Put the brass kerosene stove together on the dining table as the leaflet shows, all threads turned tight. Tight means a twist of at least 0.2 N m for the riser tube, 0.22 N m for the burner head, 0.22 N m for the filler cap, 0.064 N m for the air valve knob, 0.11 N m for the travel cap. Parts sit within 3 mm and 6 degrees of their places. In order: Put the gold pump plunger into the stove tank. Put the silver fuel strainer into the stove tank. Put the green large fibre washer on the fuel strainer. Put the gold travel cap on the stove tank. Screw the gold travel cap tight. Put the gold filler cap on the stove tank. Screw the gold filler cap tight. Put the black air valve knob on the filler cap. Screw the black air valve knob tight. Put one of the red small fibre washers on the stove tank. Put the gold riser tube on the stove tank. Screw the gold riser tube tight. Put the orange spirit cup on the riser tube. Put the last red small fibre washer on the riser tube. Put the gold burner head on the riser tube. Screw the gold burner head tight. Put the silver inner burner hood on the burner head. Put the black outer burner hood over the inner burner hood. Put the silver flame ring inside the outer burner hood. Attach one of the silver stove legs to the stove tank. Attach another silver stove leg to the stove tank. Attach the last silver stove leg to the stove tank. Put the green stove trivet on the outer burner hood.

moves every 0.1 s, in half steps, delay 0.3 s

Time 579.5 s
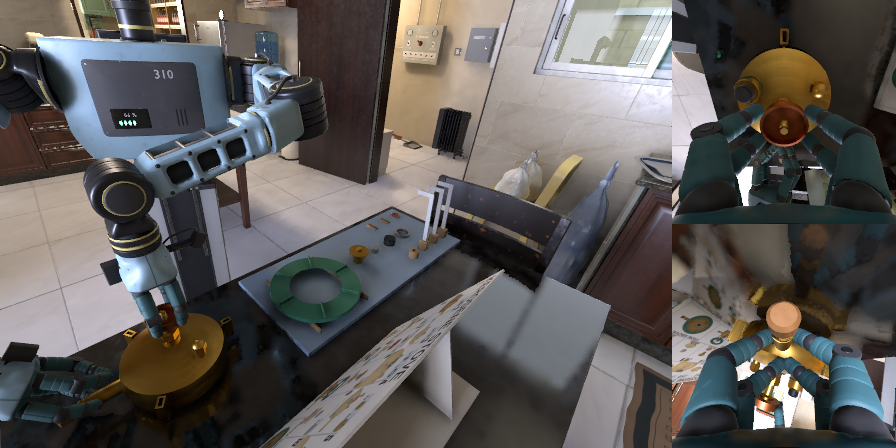C531 R411620322569563536434534567014t518484630i519514630m481505631r481495631e324558355 L433597340501600501568500427042t518530631i519471631m481471631r481530631e484524395

Li500498500
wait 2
L503486504
L507472509t500495500i500505500m500505500r500495500
L528460526500502500500
L554454551500506500500t500495500
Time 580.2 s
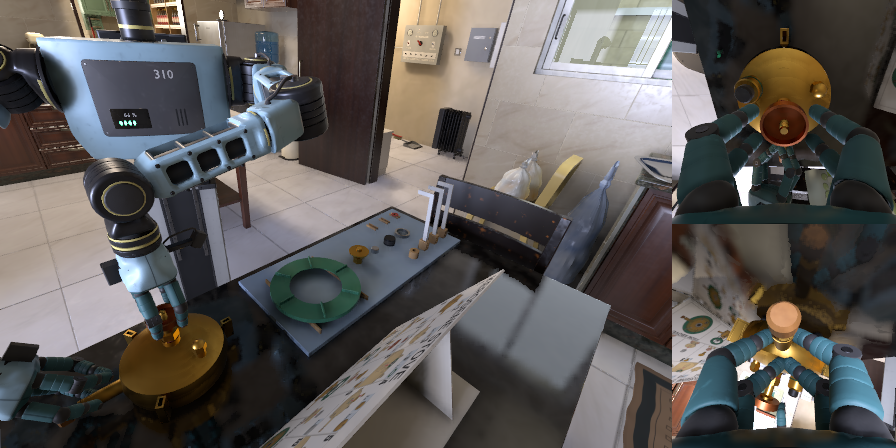C531 R411620322569563536434534567014t518484630i519514630m481505631r481495631e324558355 L433597340501600501568500427051t518533631i519466631m481467631r481533631e484524395

L583464577502510502500t500496500i500504500m500504500r500496500
L605476599502516502500i500504500m500504500r500496500
L615490613502520502500t500496499i500507499m500507499r500493499
L620500619502522502500t500499500i500502500m500502500r500498500
L618506623503524504500t500495499i500506499m500506499r500494499
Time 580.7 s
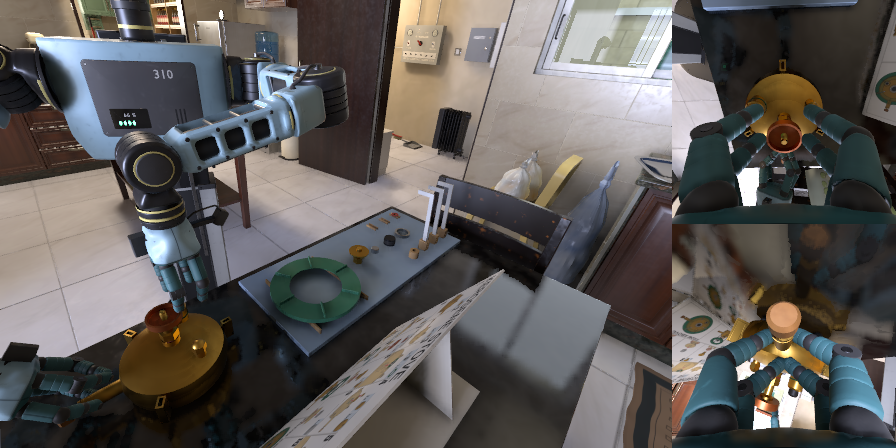C531 R411620322569563536434534567014t518484630i519514630m481505631r481495631e324558355 L443590349501600500565500424039t518527631i519472631m481472631r481528631e494520400

L616512623505526503500t500501501i500498501m500498501r500502501
L614514625505528503500i500498501
L612516626504530501500e547506661
L610518626502532502500t500501500e530506670
L608518626502532502500
